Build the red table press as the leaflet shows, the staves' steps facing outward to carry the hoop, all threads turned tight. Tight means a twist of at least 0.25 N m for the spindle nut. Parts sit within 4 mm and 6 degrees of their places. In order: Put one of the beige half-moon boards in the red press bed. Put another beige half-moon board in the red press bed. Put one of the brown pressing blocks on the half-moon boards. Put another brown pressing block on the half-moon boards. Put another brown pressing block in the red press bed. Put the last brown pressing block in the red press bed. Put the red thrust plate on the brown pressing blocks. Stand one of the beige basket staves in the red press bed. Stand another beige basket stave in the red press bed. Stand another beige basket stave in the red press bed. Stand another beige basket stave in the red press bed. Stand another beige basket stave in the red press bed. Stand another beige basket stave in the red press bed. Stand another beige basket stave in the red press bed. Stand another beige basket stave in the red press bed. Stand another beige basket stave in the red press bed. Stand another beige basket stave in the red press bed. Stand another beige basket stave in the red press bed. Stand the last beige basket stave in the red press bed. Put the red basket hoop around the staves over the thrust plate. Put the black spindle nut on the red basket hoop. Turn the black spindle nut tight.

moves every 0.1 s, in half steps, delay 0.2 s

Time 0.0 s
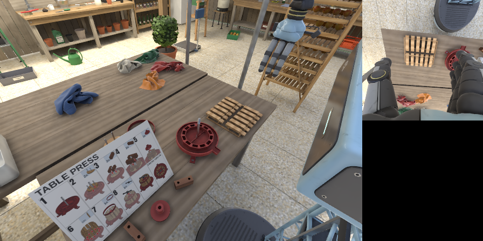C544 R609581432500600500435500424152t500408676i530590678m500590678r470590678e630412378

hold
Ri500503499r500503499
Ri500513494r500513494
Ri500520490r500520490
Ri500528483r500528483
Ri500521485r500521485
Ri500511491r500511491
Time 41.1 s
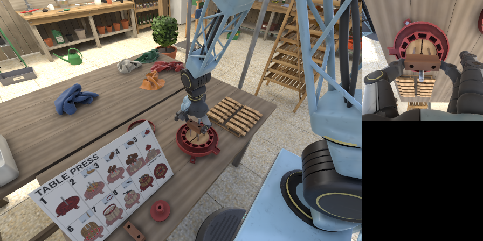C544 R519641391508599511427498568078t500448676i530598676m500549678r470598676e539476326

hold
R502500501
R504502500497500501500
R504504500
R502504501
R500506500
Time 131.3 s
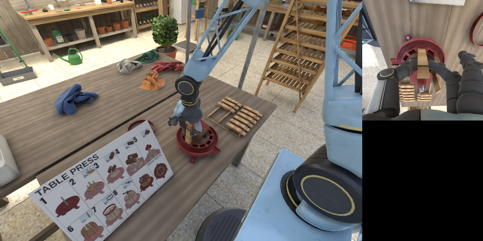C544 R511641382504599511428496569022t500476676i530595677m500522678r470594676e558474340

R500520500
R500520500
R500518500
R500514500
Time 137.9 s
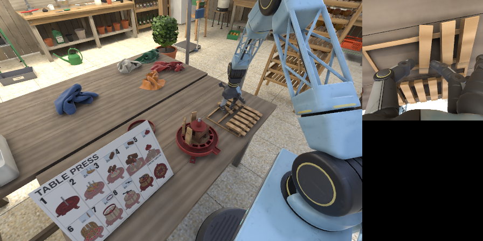C544 R580676465504600502583495556036t500469676i530624657m500529678r470623659e573513396

hold
hold
R501500498
hold
hold
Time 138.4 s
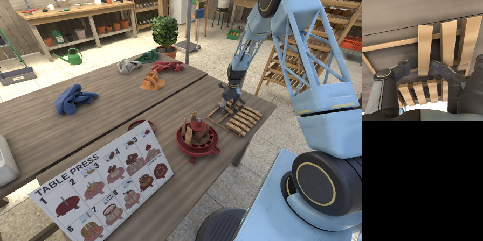C544 R580677465504600502583495556036t500469676i530624657m500529678r470623659e573514396

Rt500504500m500496500r500502498
Rt500505500m500495500
Rt500505500m500495500
Rt500505500m500495500
Rt500502500m500499500
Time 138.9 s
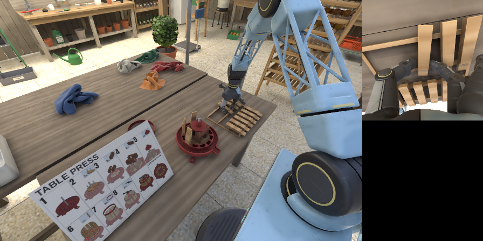C544 R581677465504600502583495556028t500473676i530624657m500524678r470622659e573514396

Ri500499501m500498500r500501498
R501490503507500504500i500498502m500498499r500501499
R502470508515498511500t500501499i500497503m500497499r500501499
R502452513521498516500
R496440516526498519500i500498502
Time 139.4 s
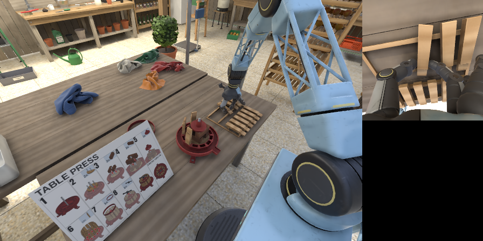C544 R581675466501600507582495557025t500475676i530623659m500523678r470620661e577510394

R487438518529498518500
R486442522527498517500r500502498
R485452523519498515500i500501499
R486462522
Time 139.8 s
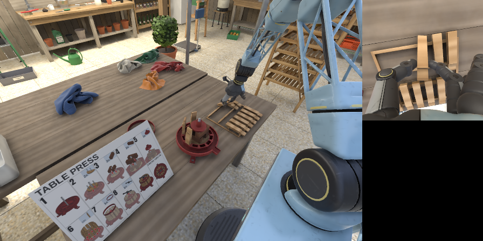C544 R579663469489596525582495557025t500475675i530621660m500523678r470620661e594500387

R485464510501502503500
R485460494498508499500i500499500
R481460473495514497500e450468467
R471464454489522496500e433466460
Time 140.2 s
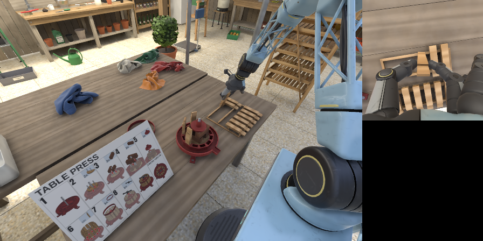C544 R575654473485594530583495556025t500475675i530622659m500523678r470618663e594496382

R462468444485528494500e423468457
R459470438483534493500e426470456
R459474434482538495500e436474459
R458478433483540497500e437478460
